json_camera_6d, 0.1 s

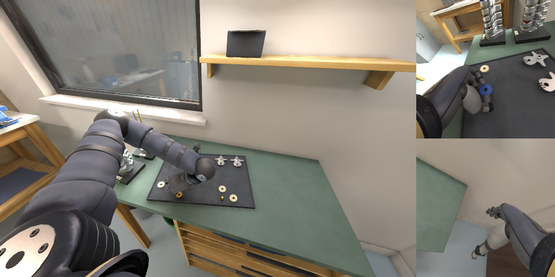R 545 147 272, 0 81 59, 51 -51 70, 96, tips 15 -12 123, 21 106 124, 4 106 125, -13 107 122, -28 104 102. L -125 201 620, -5 53 85, 99 -8 10, 15, tips 17 -25 107, 17 -67 108, 6 -44 64, -10 -41 58, -21 -40 52. Base. Head 30 36. Camera 558, 0 -81 -59
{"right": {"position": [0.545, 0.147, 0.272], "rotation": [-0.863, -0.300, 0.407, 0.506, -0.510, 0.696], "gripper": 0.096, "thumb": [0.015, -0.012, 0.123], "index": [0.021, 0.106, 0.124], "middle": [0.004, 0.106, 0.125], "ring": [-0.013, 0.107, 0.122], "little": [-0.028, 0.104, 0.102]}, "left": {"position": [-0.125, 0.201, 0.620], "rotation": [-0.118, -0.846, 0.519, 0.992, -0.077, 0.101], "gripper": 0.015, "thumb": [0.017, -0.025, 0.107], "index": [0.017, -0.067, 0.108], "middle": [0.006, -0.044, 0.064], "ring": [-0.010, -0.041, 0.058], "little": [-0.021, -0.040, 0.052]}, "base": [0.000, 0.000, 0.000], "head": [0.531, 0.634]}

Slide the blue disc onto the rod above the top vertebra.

{"right": {"position": [0.545, 0.147, 0.272], "rotation": [-0.862, -0.300, 0.408, 0.506, -0.510, 0.696], "gripper": 0.096, "thumb": [0.015, -0.012, 0.123], "index": [0.021, 0.106, 0.124], "middle": [0.004, 0.106, 0.125], "ring": [-0.013, 0.107, 0.122], "little": [-0.028, 0.104, 0.102]}, "left": {"position": [-0.131, 0.183, 0.621], "rotation": [-0.089, -0.848, 0.523, 0.996, -0.063, 0.068], "gripper": 0.000, "thumb": [0.018, -0.028, 0.105], "index": [0.018, -0.062, 0.106], "middle": [0.006, -0.045, 0.064], "ring": [-0.011, -0.043, 0.058], "little": [-0.021, -0.041, 0.052]}, "base": [0.000, 0.000, 0.000], "head": [0.530, 0.633]}
